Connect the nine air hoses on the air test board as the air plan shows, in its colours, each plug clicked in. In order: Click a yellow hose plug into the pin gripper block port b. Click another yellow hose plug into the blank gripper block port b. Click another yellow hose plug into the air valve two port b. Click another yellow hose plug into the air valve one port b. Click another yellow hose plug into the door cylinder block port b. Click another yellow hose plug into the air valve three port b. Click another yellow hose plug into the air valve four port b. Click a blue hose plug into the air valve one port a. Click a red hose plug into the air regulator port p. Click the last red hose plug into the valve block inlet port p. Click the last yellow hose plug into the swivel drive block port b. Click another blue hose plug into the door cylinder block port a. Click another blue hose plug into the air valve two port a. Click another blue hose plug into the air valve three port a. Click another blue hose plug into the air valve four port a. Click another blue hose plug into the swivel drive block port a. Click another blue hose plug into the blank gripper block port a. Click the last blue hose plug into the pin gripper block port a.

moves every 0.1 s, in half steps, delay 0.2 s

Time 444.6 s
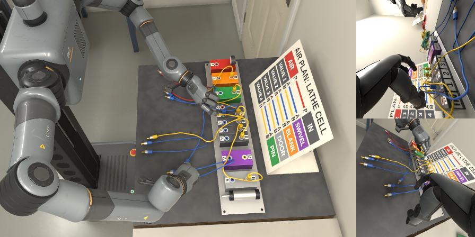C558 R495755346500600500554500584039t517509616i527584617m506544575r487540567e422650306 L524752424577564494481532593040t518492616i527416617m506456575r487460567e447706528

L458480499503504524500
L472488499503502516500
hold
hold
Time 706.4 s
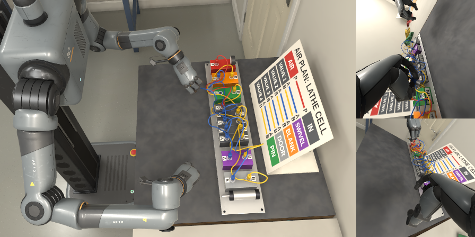C558 R495755346500600500554500584039t517508615i527584617m506544575r487540566e399716318 L506755444543590506469508595000t506462607i524449611m506455565r487458557e408740502

L466512487499510536500t513486494i499512490r500500501
L466514487499510538500m500501502
L466518487501510538500i499514489
L468520487501510536500t512489495i499512491r500501501
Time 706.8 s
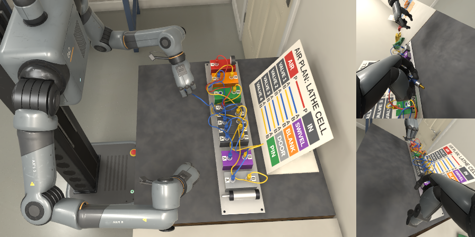C558 R495755346500600500554500584039t517508615i527584617m506544575r487540566e399716318 L497757441517598504476501597000t506462607i524449611m506455565r487458558e414739500

L470522489499510536500t512490496i499511492m500500501r500501502e532492503
L472524489499510536500r500501501e534488509
L472528491501510536500i499512491
L474532491501508536500t509487494m500500499r500499498
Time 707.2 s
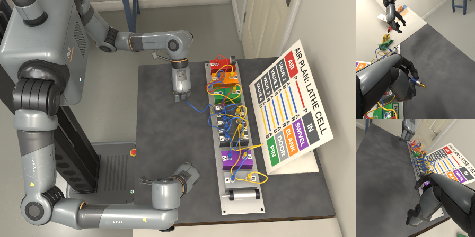C558 R495755346500600500554500584039t517508615i527584617m506544575r487540566e399716318 L489762438490599504484495599000t508464608i524448611m506456567r487459560e421737500

L478534491499510536500i499514490m500500498e532490495
L482536491499510536500t508486493r500499498e538486499
L484542495501508532500t508485493i499515489m500499498
L484554495501504518500
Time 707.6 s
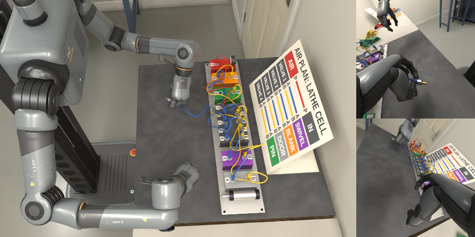C558 R495755346500600500554500584039t517508615i527584617m506544575r487540566e399716318 L483769436464593506494491599000t510464608i524447612m506456566r487458558e428735499

L486558496t509484492i499516488
L490548496
L496532498t509483491i499517487m500501501
L500516500t508484492i499516488e500498506
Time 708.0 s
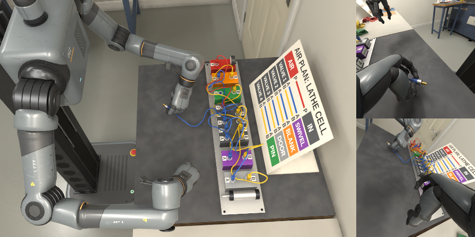C558 R495755346500600500554500584039t517508615i527584617m506544575r487540566e399716318 L479780435453588508498490599000t509464608i524447612m506455564r487458558e428735497

Lt508486493i499515489m500500499r500500499
hold
hold
L498500500
